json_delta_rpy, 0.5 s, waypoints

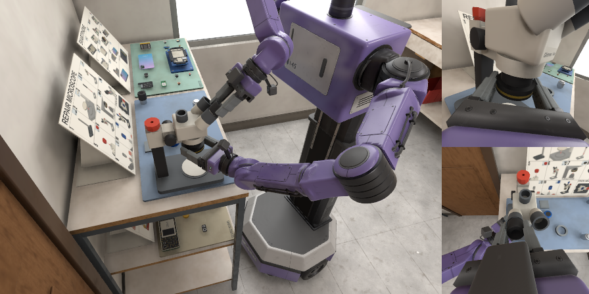R 428 -7 1121, 69 -17 -70, -12 -99 12, 34. L 497 -53 970, 42 -91 0, -91 -42 0, 71. Base. Camera 739 575 1607, -34 -63 -70, -88 48 0

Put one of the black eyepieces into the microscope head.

{"right": {"position": {"x": 2.2, "y": -0.6, "z": -2.0}, "rotation": {"roll": 0.1, "pitch": -0.1, "yaw": 0.0}, "grip": 0.55}, "left": {"position": {"x": -0.1, "y": 0.1, "z": -0.1}, "rotation": {"roll": 0.3, "pitch": -0.2, "yaw": -0.1}, "grip": 0.65}}
